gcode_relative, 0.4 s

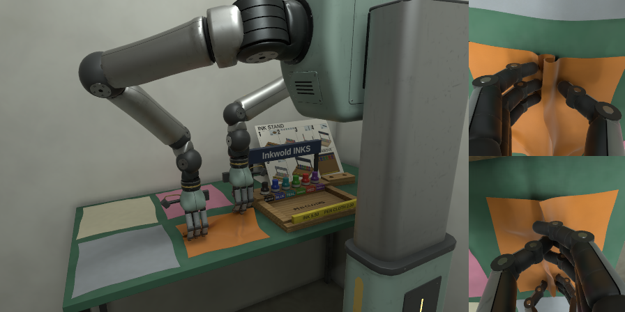R 343 157 63, 0 0 -100, -100 4 0, 0, tips 0 -1 140, 23 -8 142, 0 9 150, -23 1 142. L 346 319 16, -2 0 -100, 100 -6 -2, 20, tips 0 23 142, 23 -20 145, 0 -14 145, -23 -14 145. Base. Camera -478 554 490, 88 -41 -26, -43 -90 -3

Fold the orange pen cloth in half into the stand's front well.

T2 G91 G1 X0.0 Y0.0 Z0.0 A0.0 B0.0 C0.0 S13.7
T2 M100 (thumb) 0.0 0.3 1.6
T2 M100 (index) 0.0 1.9 1.3
T2 M100 (middle) 0.0 1.1 0.3
T2 M100 (ring) 0.0 2.4 1.2
